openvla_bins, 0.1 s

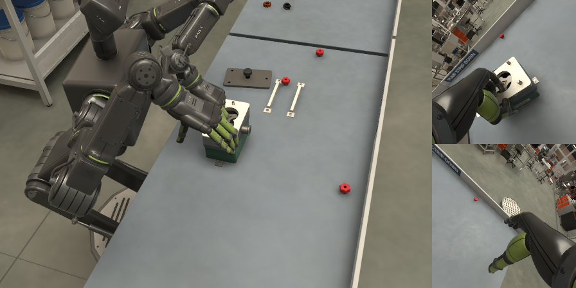R -21 -8 1038, 6 69 72, 98 7 -16, 96, tips 15 -12 123, 21 106 124, 4 106 125, -13 107 122, -28 104 102. L -8 -70 1444, 7 66 74, -94 -20 28, 7, tips 18 -30 107, 18 -62 109, 6 -44 66, -10 -40 60, -20 -37 57. Base. Camera 1092, -7 -69 -72

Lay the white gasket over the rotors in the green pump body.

128 128 128 128 128 128 255 128 128 128 128 128 128 128 128 128 128 128 128 128 128 128 128 128 129 128 128 128 0 128 128 128 128 128 128 128 128 128 128 128 128 128 128 128 128 128 128
